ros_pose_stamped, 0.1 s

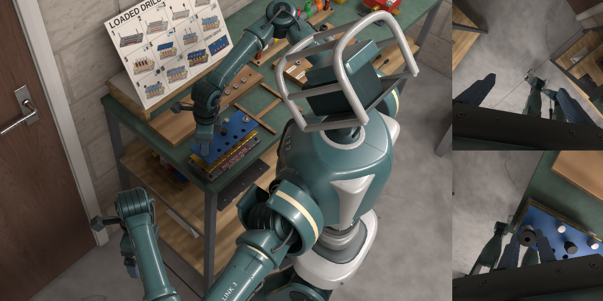R 392 -1 128, -1 1 -100, 52 -86 -1, 29. L 303 382 186, 0 0 -100, 39 -92 0, 110. Base. Camera -129 747 1286, 31 -52 -79, -83 -56 4
right_pose: {position: {x: 0.3916, y: -0.0009, z: 0.1283}, orientation: {x: -0.963, y: -0.269, z: 0.003, w: 0.005}}
right_gripper: {position: 0.0288}
left_pose: {position: {x: 0.3025, y: 0.3825, z: 0.1856}, orientation: {x: -0.980, y: -0.200, z: -0.001, w: 0.001}}
left_gripper: {position: 0.1100}
base: {forward: 0.0000, left: 0.0000, turn_left: 0.000}

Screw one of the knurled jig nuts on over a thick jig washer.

right_pose: {position: {x: 0.3910, y: -0.0002, z: 0.1233}, orientation: {x: -0.963, y: -0.269, z: 0.002, w: 0.005}}
right_gripper: {position: 0.0205}
left_pose: {position: {x: 0.3026, y: 0.3827, z: 0.1857}, orientation: {x: -0.980, y: -0.200, z: -0.001, w: 0.001}}
base: {forward: -0.0001, left: -0.0001, turn_left: 0.000}
